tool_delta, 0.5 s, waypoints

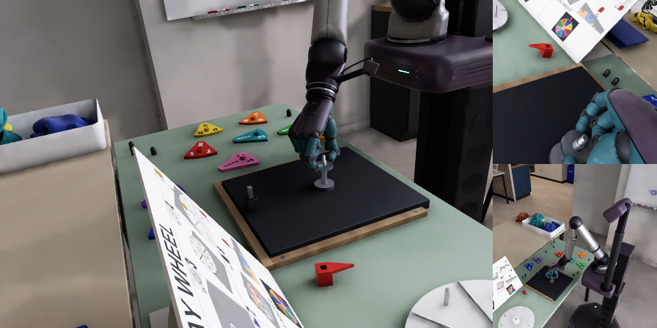R 110 384 709, 12 97 -19, -64 -6 -77, 19, tips 17 23 107, 17 69 108, 6 45 64, -11 43 56, -22 42 51. Base. Camera 448, -6 45 89, 99 12 0

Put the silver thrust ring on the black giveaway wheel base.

R492498537500500500486t499503498i501495498m500500500r501499500l500500500 B500500500
